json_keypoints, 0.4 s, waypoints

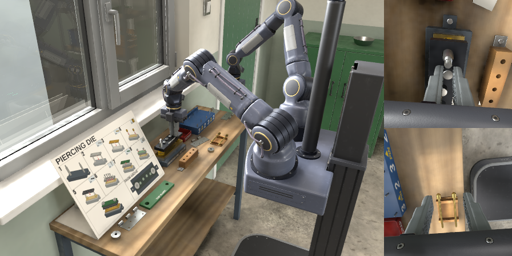R 401 -339 172, 0 0 -100, -100 1 0, 40. L 561 -44 100, 0 0 -100, -100 1 0, 12. Base. Camera -135 1178 862, 39 -79 -46, -89 -45 1
{"right": {"points": [400.5, -338.7, 291.8, 430.6, -338.9, 171.8, 370.5, -338.5, 171.8]}, "left": {"points": [561.0, -44.5, 219.6, 545.1, -44.4, 99.6, 577.0, -44.6, 99.6]}, "base": [0.0, 0.0, 0.000]}

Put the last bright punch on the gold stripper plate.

{"right": {"points": [400.4, -338.3, 291.7, 430.7, -338.9, 171.8, 370.6, -338.5, 171.7]}, "left": {"points": [560.6, -44.6, 218.7, 525.3, -44.3, 98.5, 597.2, -44.8, 98.9]}, "base": [0.1, -0.3, 0.000]}
